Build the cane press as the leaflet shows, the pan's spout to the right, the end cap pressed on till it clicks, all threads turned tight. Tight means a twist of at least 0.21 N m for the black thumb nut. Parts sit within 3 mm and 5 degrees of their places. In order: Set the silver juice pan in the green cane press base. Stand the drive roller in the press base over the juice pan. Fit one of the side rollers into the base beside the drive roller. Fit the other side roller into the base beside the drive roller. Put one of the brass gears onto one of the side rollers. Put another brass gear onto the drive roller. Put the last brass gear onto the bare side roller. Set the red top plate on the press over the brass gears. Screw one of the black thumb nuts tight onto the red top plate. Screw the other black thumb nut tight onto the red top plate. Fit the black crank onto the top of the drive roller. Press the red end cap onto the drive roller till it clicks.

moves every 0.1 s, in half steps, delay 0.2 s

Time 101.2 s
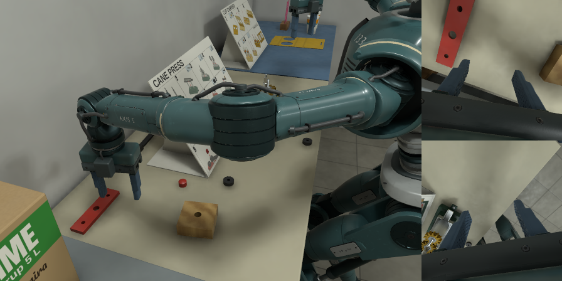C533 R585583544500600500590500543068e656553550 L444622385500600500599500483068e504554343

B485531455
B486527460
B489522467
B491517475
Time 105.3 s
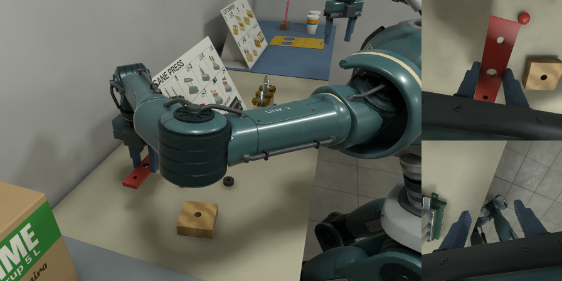C533 R605583526500600500597500525068e676553519 L466613402499600500594501465036e493555332

L602460532
L602462538
L602462542e488458541
L598464548
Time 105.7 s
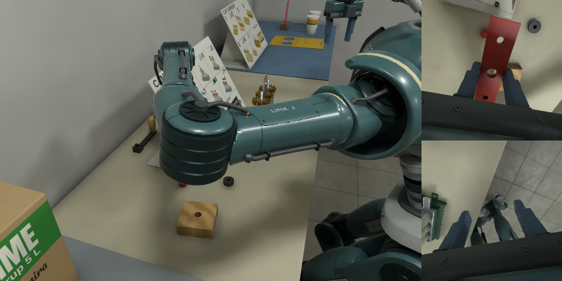C533 R605582526500600500597500525068e676553519 L485605408499600500594501466036e492552334

L594466556
L591470564499500498500
L589472571e495436598
L585474577
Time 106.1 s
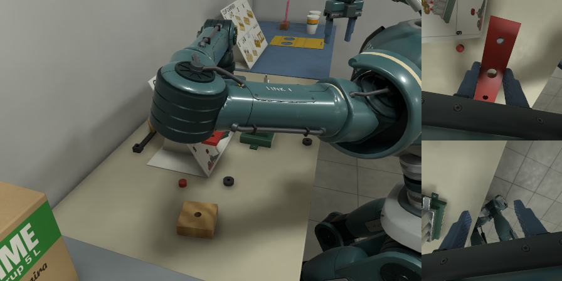C533 R605583526500600500597500525068e676552519 L506598419499600500594501466036e489541348

L581476583
L574480587
L572482593e527462616
L569484596e535466615
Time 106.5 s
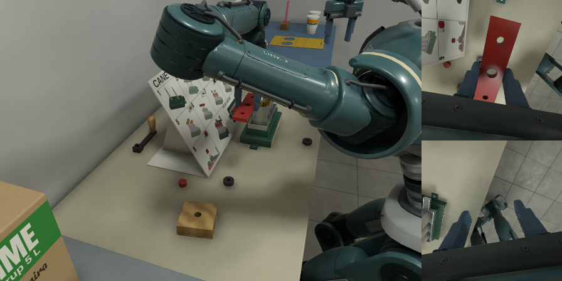C533 R605583526500600500597500525068e676553519 L523592435499600500594501466036e491529372

L567484597e542474610
L566486599502498499500e548484608
L566486599e553492604
L562486594e555496594
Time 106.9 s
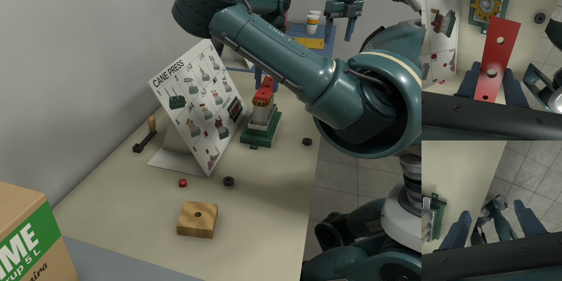C533 R605582526500600500597500525068e676553519 L538589455500600500594500466036e499523396

L559490589e558500585
L545504566e546508564
L527518543e527514543
L512516521e512510521
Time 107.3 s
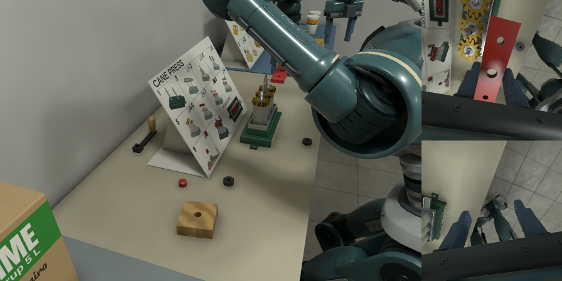C533 R605583526500600500597500525068e676553519 L551587476499600500594500466036e511523413

hold
hold
L500498500
hold
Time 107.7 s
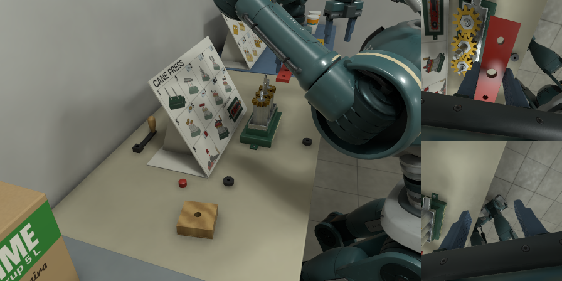C533 R605583526500600500597500525068e676553519 L553589479500600500594500466036e512524416

hold
L501500502
L499500503
hold
L500498500
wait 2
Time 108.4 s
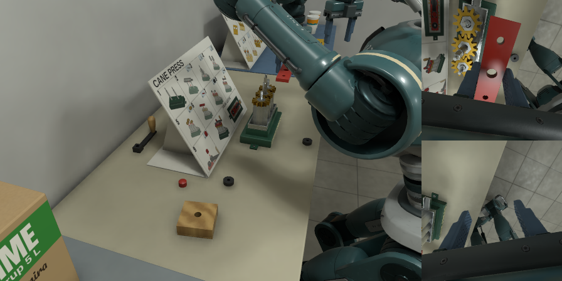C533 R605583526500600500597500525068e676553519 L553589479500600500594500466036e512525416

L481500507
L463502514
L453502518
L453502518
L459502516
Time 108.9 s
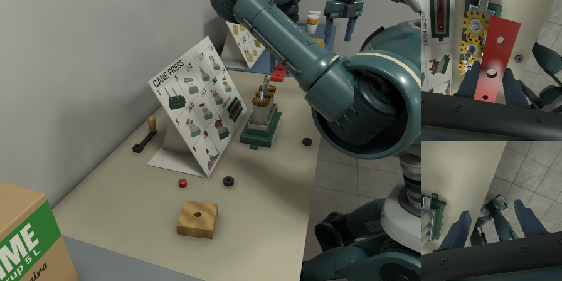C533 R605583526500600500597500525068e676553519 L546590481500600500594500466036e510527416

L466504513502500499500e492504497
L481506507
L493510503
L500512500
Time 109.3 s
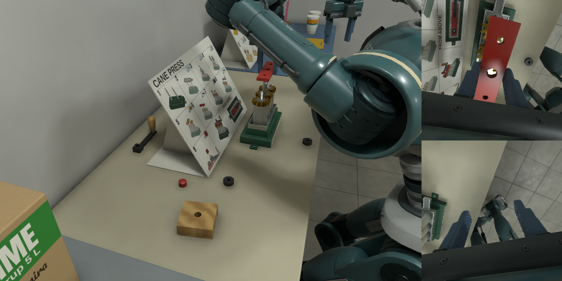C533 R605582526500600500597500525068e676552519 L539591484501600501594500467036e508528415

L500512500
hold
L500502500
hold
